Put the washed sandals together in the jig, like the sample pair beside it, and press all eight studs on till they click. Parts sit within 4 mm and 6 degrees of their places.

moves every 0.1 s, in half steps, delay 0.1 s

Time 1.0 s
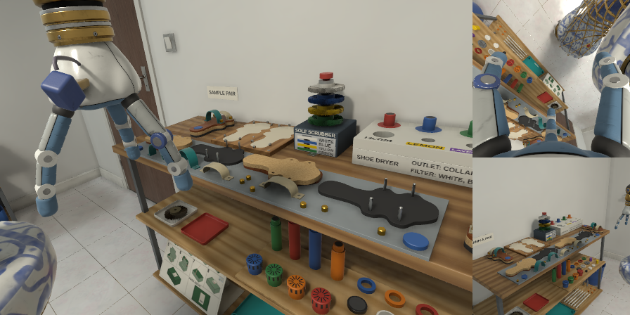C523 R462535325499600500405499533142t500418647i571541647m429541647e396442290

hold
B502501499
B506502496
B513503491
B520505487
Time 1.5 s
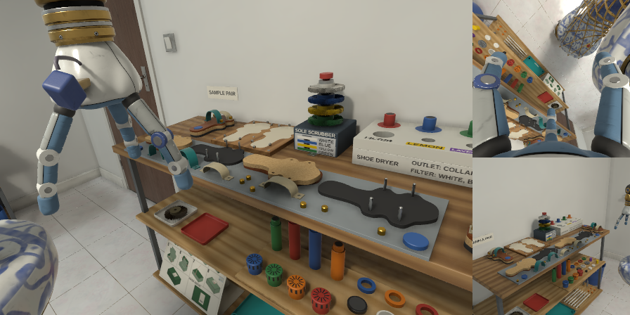C523 R462535326499600500406499533142t500418647i571541647m429541647e396442291

B526507483
B531508479
B536509476
B540511473
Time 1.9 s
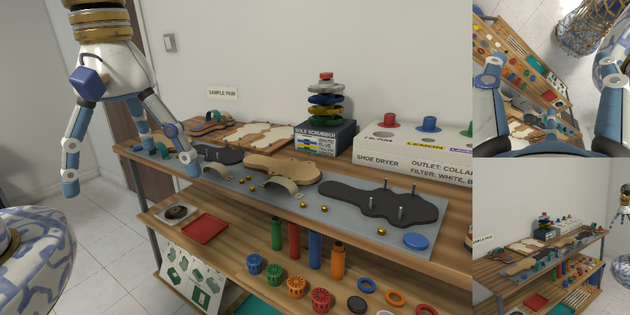C523 R465535336499600500408499540142t500418647i571541647m429541647e397442306

B544512471
B547512469
B549512467
B550512466
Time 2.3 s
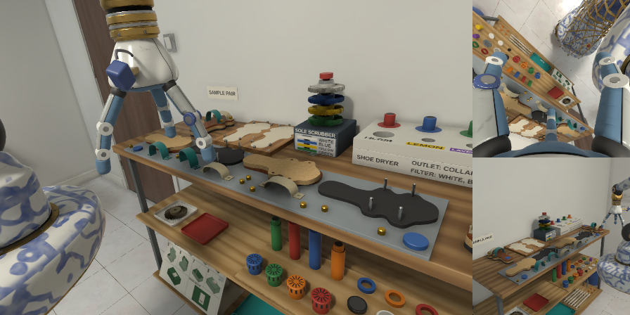C523 R470535349499600500412499548142t500418647i571541647m429541647e399442326

B550513467
B550513467
B549512468
B546511469
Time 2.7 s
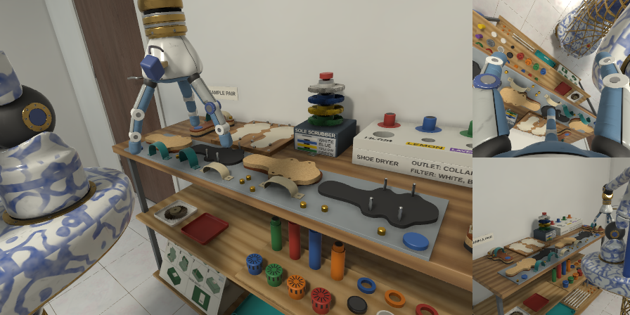C523 R477535363499600500418499557142t500418647i571541647m429541647e404442347

B543511471
B539511473
B535510477
B530508480
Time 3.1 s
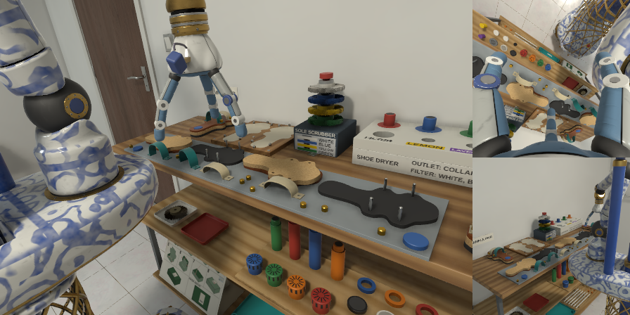C523 R483535374499600500423499564142t500418647i571541647m429541647e409442364

B525506484
B519505487
B512503492
B506502496
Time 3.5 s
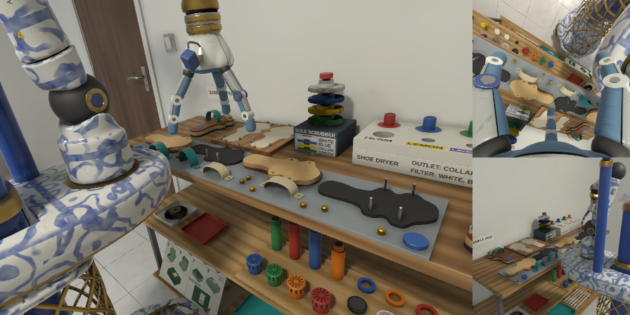C523 R487535379499600500425499567142t500418647i571541647m429541647e413442372

hold
hold
hold
hold
hold
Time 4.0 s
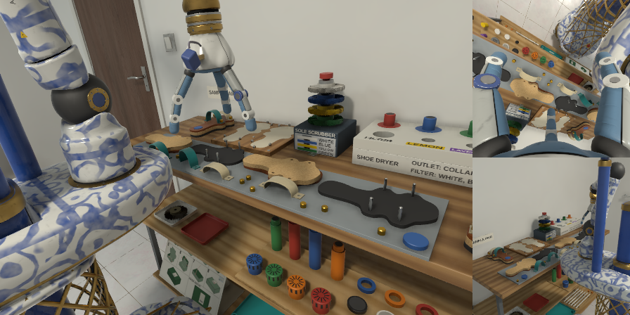C523 R487535379499600500426499567142t500418647i571541647m429541647e413442372

R513504500500508500500t500504500i497498500m503498500
R527512499500516500500t500505500i496498500m504498500
R537516498500518500500i498499500m502499500
R541516496500520500500t500505501i493496502m507496502e553490556
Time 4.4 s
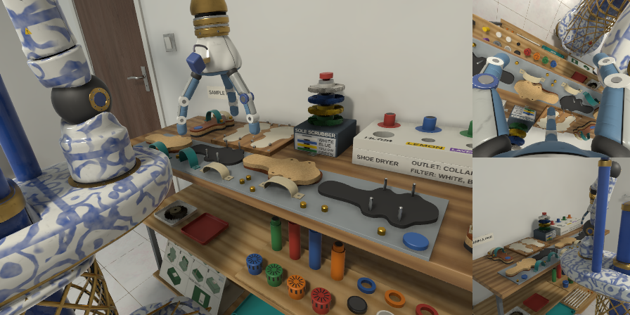C523 R492538379499600501432499574139t500423647i567539647m433539647e420440380

R541514496499524498500t500501500i499499500m501499500e547498526
R554516496499530498500t500504501i493496502m507496502e548514456
R574526494499540498500t500513503i483490503m517490503e569532411
R588536493500548500500t500498500i502501499m498501499
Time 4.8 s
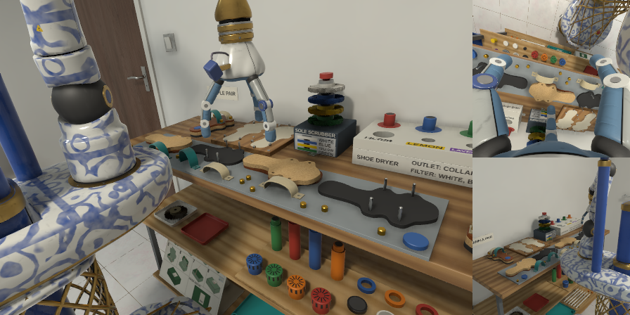C523 R504542378499600500452499588122t500429648i559534649m441534649e432443373

R592538498500552500500t500494498
R592538498499552498500
R592538496499552496500i505503498m495503498
R592536496499552498500e580556475
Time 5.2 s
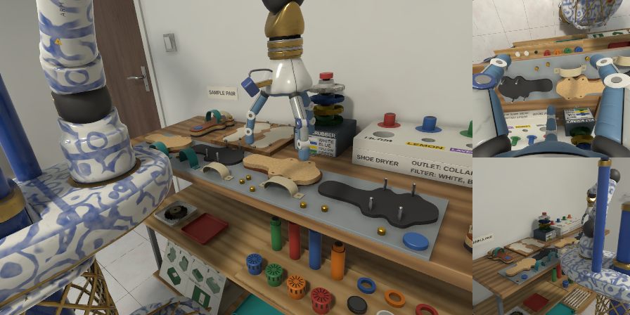C523 R525550377498600500489499599135t500424647i565537647m435537647e453453364

R592536496499550498500e579568466
R591536494499552498500e576576470
R592536496499552498500e574578481
R594536497499552496500e573578496
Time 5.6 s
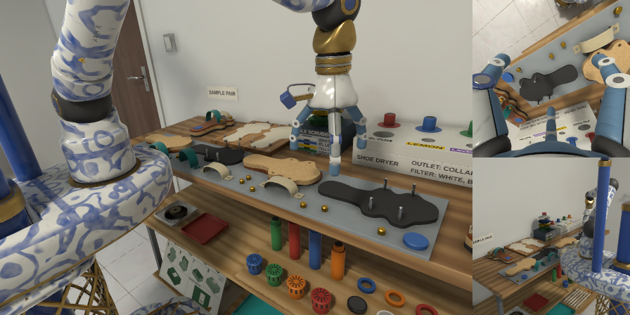C523 R545559376498600500528500596137t500423646i566538647m434538647e471470358

R594536495499552496500e572582505
R592536496499550498500e567588515
R587536495501550497500e566590526
R580536494501546497500
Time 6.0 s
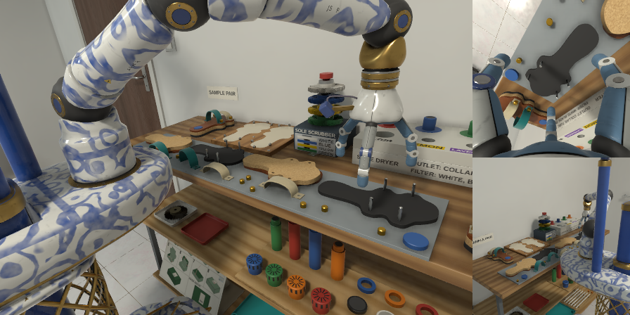C523 R563566376498600500558501581137t500423646i566538647m434538647e483485360

R570536495499538498500
R554534496499530496500
R533528497499518496500
R516516497499510498500
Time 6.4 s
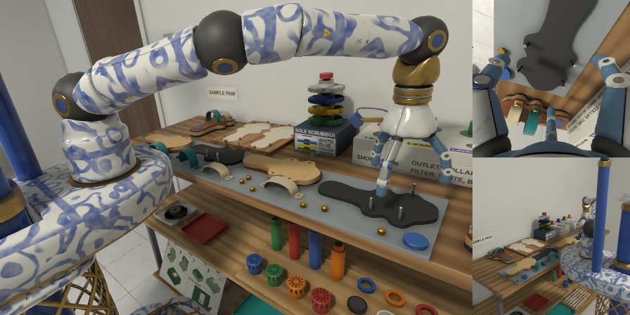C523 R576574375499600500578501562137t500423646i566538647m434538647e496505373

R506506498
hold
hold
hold
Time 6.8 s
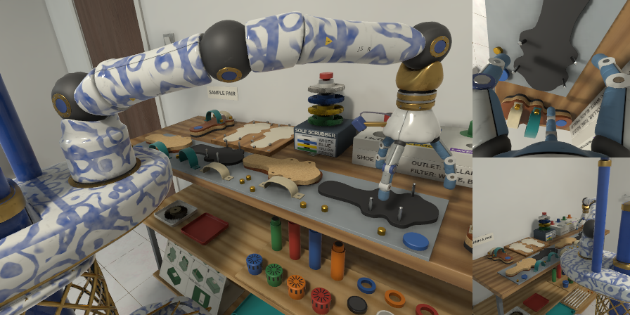C523 R577575375499600500579501561137t500423646i566538647m434538647e497506373

hold
R499516498
R499532498
R500544500497500499500
R500550500
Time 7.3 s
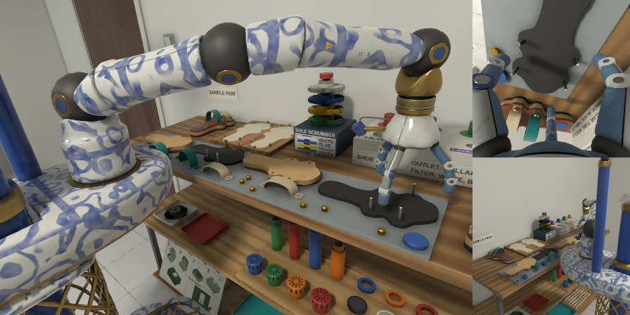C523 R577580375499600500579501561137t500423646i566538647m434538647e497508373

R500542500
R500530500
R500516500
hold
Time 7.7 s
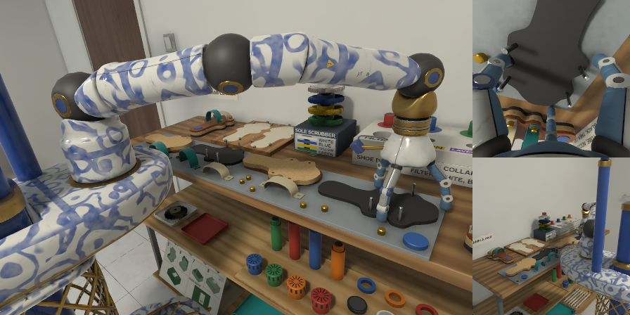C523 R577588375500600499579501561137t500423646i567538646m434538647e497511372

hold
Rt500505500i496498500m503499500
Rt500507500i492495500m507496500
Ri494496501m505497500
Ri493496501m505497500
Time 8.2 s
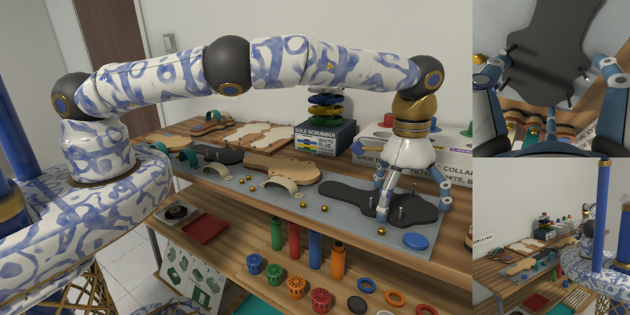C523 R577588375499600499579501561130t500427646i564537645m438536646e497512372

Ri493496501m505497500
Rt500503501
Rt500503502i492495503m506496502
Rt500512502i482490503m517490502
Rt500521503i471483502m527484501
Rt500523502i469482501m529483500
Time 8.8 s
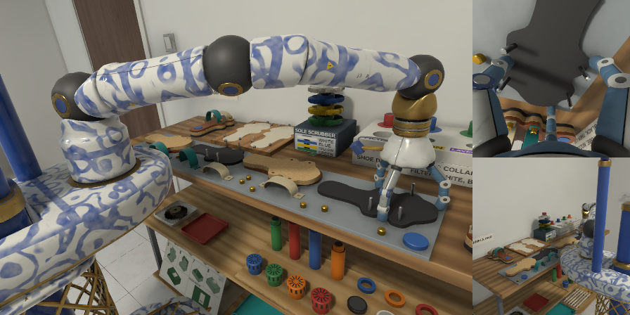C523 R577588375499600499579501561123t500429647i561535646m442534647e497512372

Rt500522502m527482500
Ri471483501
hold
Ri472483501m525481500
hold
R499504498
R499492498
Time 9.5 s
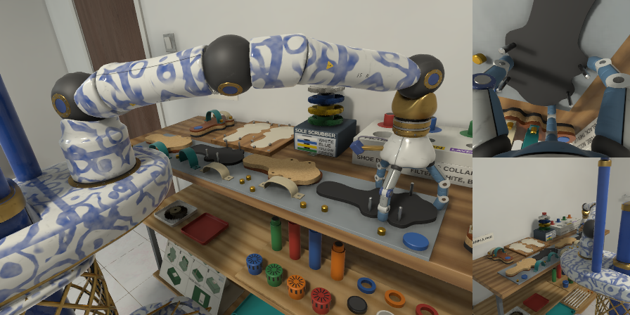C523 R577588375500600500579501561121t500429647i559534647m444534647e497511372

R500476500500500500500i473482501m524480500
R498450505
R491432510500498500500t500522502i475483500
R474420524500494500500
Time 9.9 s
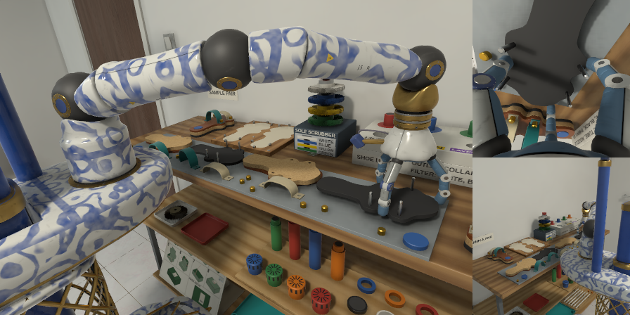C523 R577580375500600500579500561120t500428647i558534647m443532647e496505371

R458420538500490500500i476482500
R440438554500486500500
R430462566501482502500e458422483
R423480571501482502500e461432490
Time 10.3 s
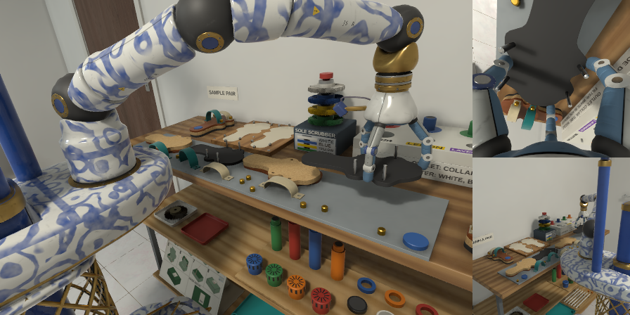C523 R566566385501600499573500568120t500428647i558533647m443532647e487487366

R420492574503482501500i477482500m524481500e466444493
R420498574503480503500e470454500
R422500575501480504500
R423500577501480502500
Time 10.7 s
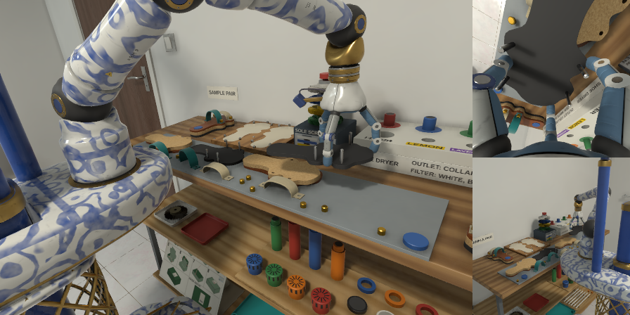C523 R549564400501600499563500578120t500428647i558533647m443532647e480475366

R424500579501478502500
R425500578501478504500i477481500m523480499
R428500580503478503500
R429500582503478501500
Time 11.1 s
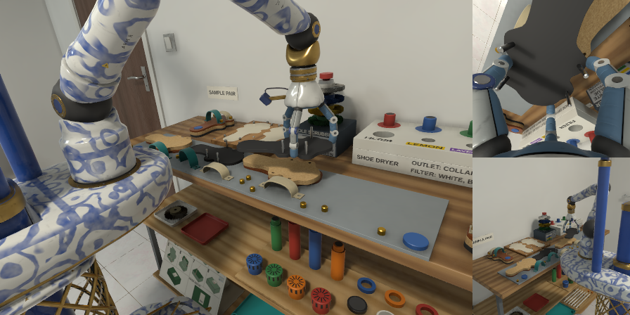C523 R532565417500600499550501587120t500427647i558532647m443531647e476468369

R429498583501478502500
R432498587501476502500e501484540
R434498586501474502500e506488542
R438498589501474502500i478482500m522481500e511496545
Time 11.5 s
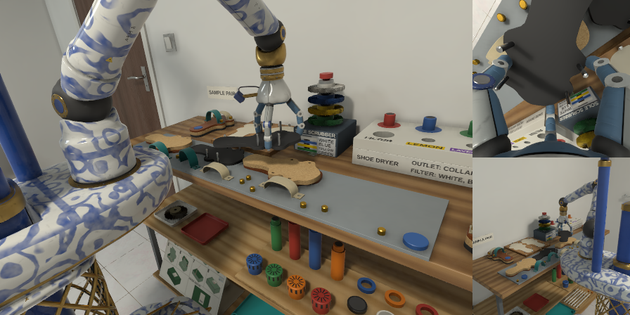C523 R517565436500600499534500594120t500427647i559532647m443531647e476465378

R445500591501474502500e517502549
R450500593501472502500e521508554
R457498597503468501500e524516557
R469498601503466501500e528526564
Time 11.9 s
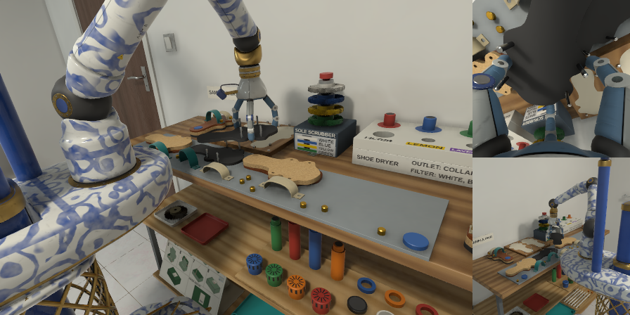C523 R505565456500600499513501599120t500427647i559532647m443531647e480466390

R484500603501464502500i479482500m522480499e533534571
R511500600501462502500
R537500595500462500500
R558500584502462499500
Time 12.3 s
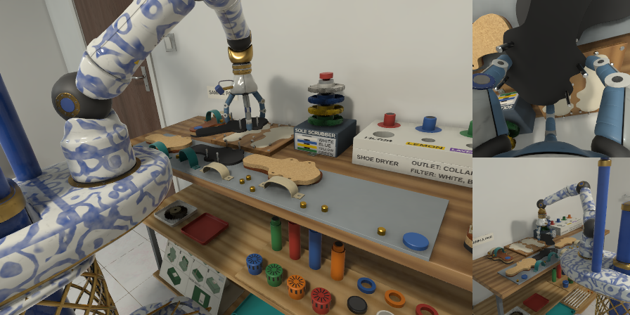C523 R505565479499600499484500599121t500426647i559531647m443530647e488476407

R573498577502464499500
R581502569501466497500i480482500m521480499
R580510566501468497500
R571522560501472497500
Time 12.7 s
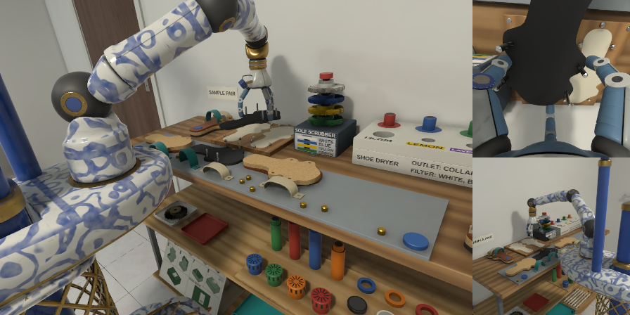C523 R520565496498600499458500591121t500426647i559531647m443530647e491491424

R564536552501476497500
R549552538501482497500
R534560524501488497500t499525502i481483500
R518550511501494497500
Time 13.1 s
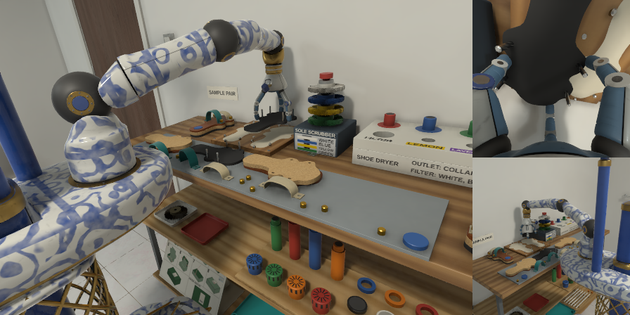C523 R531575506498600499443499582121t500426647i559531647m443530647e489507439

R510536503
R504518501499500498500
R502504499i482483501m520480500
hold
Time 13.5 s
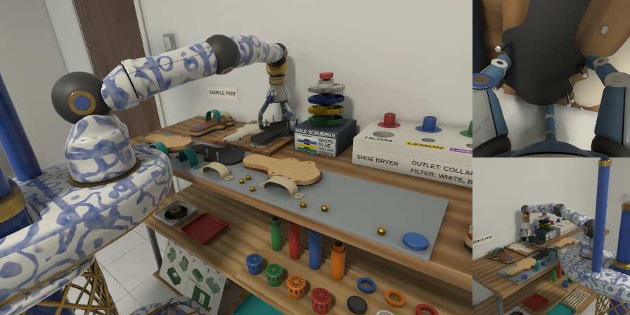C523 R533582508498600499441500581121t500425646i559530647m443529647e489510441

hold
hold
hold
R498502501500498500500i483483500m519480499
R497506503
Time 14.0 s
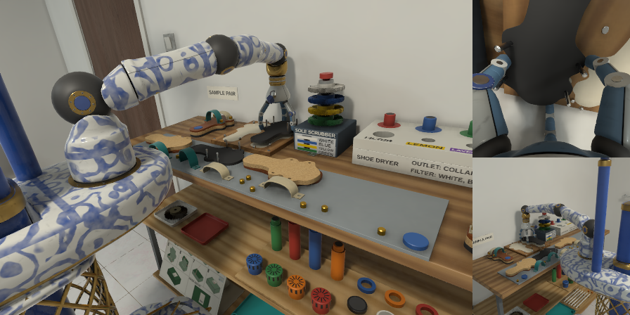C523 R533582507499600499441500581121t500425646i559530647m443529647e489510440

R499508503
R500510500
R500512500
R500512500
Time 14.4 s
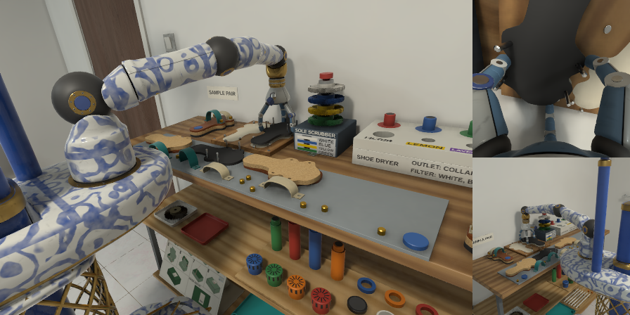C523 R533584508499600499440500580121t500425646i559530647m443529647e489512441

hold
hold
hold
R500500500t500514503i492492501m509491501
